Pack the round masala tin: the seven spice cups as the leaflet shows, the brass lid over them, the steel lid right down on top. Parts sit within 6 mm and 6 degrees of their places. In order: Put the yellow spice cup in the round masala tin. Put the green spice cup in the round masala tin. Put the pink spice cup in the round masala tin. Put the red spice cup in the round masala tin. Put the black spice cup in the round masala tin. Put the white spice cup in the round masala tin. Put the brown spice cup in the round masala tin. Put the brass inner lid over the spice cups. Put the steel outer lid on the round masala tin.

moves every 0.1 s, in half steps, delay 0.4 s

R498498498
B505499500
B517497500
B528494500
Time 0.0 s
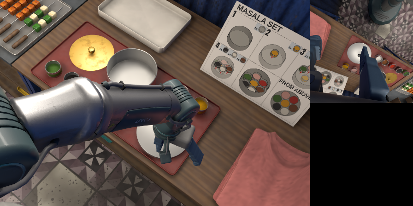C563 R518701315500600500408500538090e457576272

B531493500
B523495500
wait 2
R493492493
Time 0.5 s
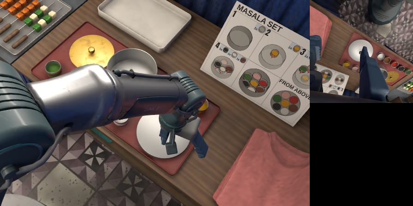C563 R523701323500600500408500538090e461577278

hold
hold
hold
hold
R499502504500494500460
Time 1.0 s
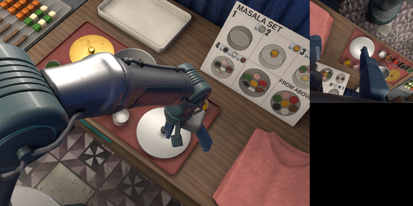C563 R525700325500600500408500538090e464576282

R504510514500486500460
R507520523500476500460
R510524529498468500500
R511524531490464501500
R510522529484466502500
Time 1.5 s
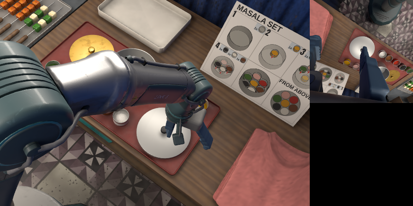C563 R526702327500600500406500533090e466577284

R510520529482468501460
R510520529482468499461
R512518529481466497500
R515518530481466497500
R515518532481466497500
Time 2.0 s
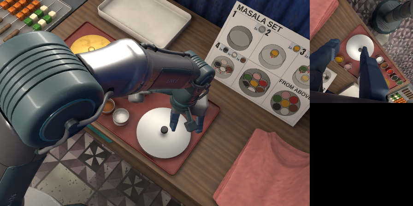C563 R529709336499599489400500502050e472585294

R513518532483468494500
R513518531485468492500
R515518530485466492500
R517520532485466492500
R515522532485466492500
